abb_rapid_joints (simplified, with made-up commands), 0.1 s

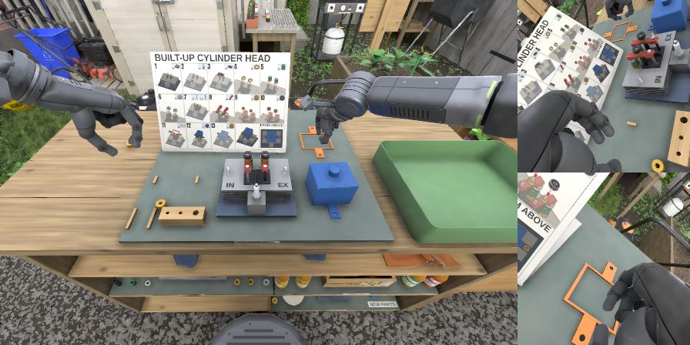R joints 109 34 -119 83 75 -49 57, 603 -192 81, -1 -1 -100, 100 3 -1, 8, tips 17 31 106, 18 63 108, 6 44 74, -10 40 66, -21 39 59. L joints 118 73 -93 114 107 -70 -2, 391 264 231, 0 0 -100, -71 71 0, 25, tips 15 -26 124, 24 -67 125, 7 -67 126, -10 -40 66, -22 -39 60. Torso joints 273. Base. Head 0 45. Camera 72 0 496, 68 0 -73, 0 -100 0
T_ROB_R: MoveAbsJ [109.5,34.1,-119.4,83.2,75.3,-48.8,57.0], v10, fine, tool0;
T_ROB_R: g_MoveTo 7.5;
T_ROB_R: Set_thumb [17.3,30.8,106.2];
T_ROB_R: Set_index [18.0,63.1,108.0];
T_ROB_R: Set_middle [6.3,43.6,73.9];
T_ROB_R: Set_ring [-9.9,40.1,66.0];
T_ROB_R: Set_little [-21.4,39.4,59.1];
T_ROB_L: MoveAbsJ [118.2,73.3,-93.0,114.2,107.5,-69.8,-2.0], v10, fine, tool0;
T_ROB_L: g_MoveTo 25.4;
T_ROB_L: Set_thumb [15.3,-26.5,124.2];
T_ROB_L: Set_index [23.7,-67.0,125.4];
T_ROB_L: Set_middle [6.6,-66.6,125.5];
T_ROB_L: Set_ring [-9.9,-40.0,65.7];
T_ROB_L: Set_little [-21.5,-39.2,59.5];
Set_torso [273.2];
Set_base [0.0,0.0,0.0];
Set_head [0.0,45.1];

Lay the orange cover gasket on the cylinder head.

T_ROB_R: MoveAbsJ [104.6,29.3,-118.7,75.4,74.7,-46.8,57.0], v400, fine, tool0;
T_ROB_R: Set_thumb [17.2,30.3,106.7];
T_ROB_R: Set_index [18.0,63.1,107.2];
T_ROB_R: Set_middle [6.3,43.5,73.5];
T_ROB_R: Set_ring [-9.9,40.0,66.1];
T_ROB_R: Set_little [-21.2,39.3,59.1];
T_ROB_L: MoveAbsJ [121.1,79.9,-91.8,119.1,97.9,-75.3,16.5], v300, fine, tool0;
T_ROB_L: g_MoveTo 25.5;
T_ROB_L: Set_thumb [15.1,-26.3,124.2];
T_ROB_L: Set_index [23.6,-66.8,125.4];
T_ROB_L: Set_middle [6.1,-66.2,125.4];
T_ROB_L: Set_ring [-10.1,-39.9,65.8];
T_ROB_L: Set_little [-21.3,-38.6,59.5];
Set_base [0.1,0.0,0.0];
